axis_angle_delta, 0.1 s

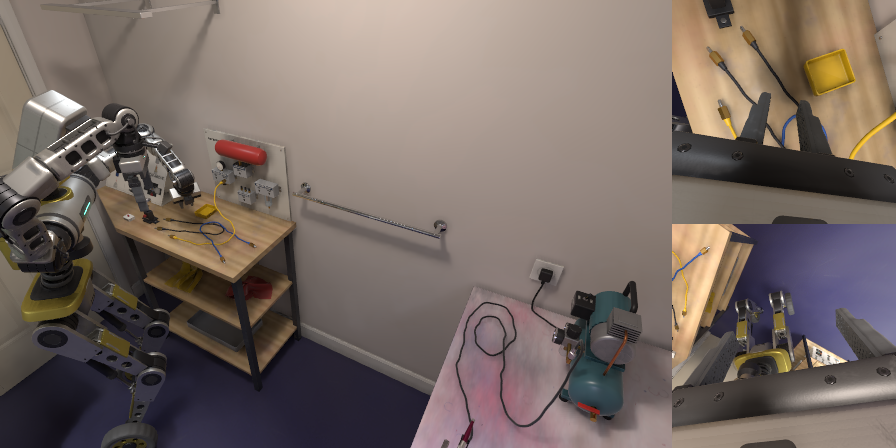R 342 -214 1257, 0 0 -100, 0 -100 0, 110. L 359 313 912, -15 53 -83, 96 27 0, 31. Base. Camera 580 -1217 1784, 22 79 -57, 96 -28 -1

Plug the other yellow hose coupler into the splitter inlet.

right position: 0.0 0.0 0.0
left position: -3.0 -2.0 -1.7; rotation: -0.10 -0.04 0.99 14.6
